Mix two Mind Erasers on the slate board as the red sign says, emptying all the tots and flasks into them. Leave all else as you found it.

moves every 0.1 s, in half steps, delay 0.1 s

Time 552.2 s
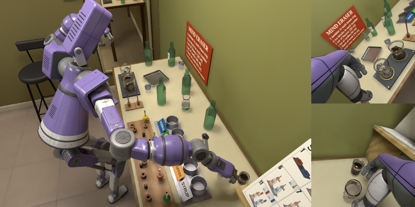C544 R565721366514598516589494455065t515507624i521587625m503586625r487587622e461664366 L404674590500600500401500513040t515481625i524426625m506425625r490460566e321663573

R519474496462486509500
R526476498463488507500
R530480500462488509500
R532482503463488510500
R535486504463486510500
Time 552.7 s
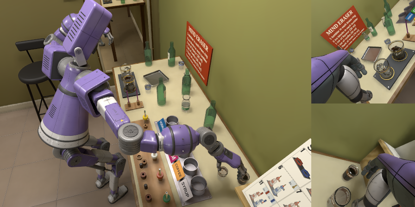C544 R571714365507598483594488469065t515507624i521587625m503586625r487587622e469661370 L404674590500600500401500513040t515481625i524426625m506425625r490460566e321663573

R534490502462486509500
R534494505462488509500
R534498505463488507500
R534502505462486509500
R531506505462486509500
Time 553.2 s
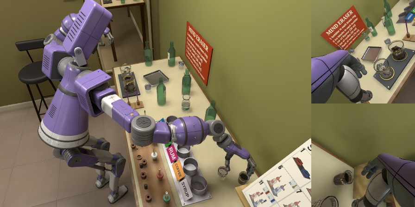C544 R579712364503587451598489485065t515507624i521587625m503586625r487587622e480660378 L404674590500600500401500513040t515481625i524426625m506425625r490460566e321663573

R528510507463488507500
R526514508463488507500
R525518506462486509500
R522520506462486509500
R518520504466488508500
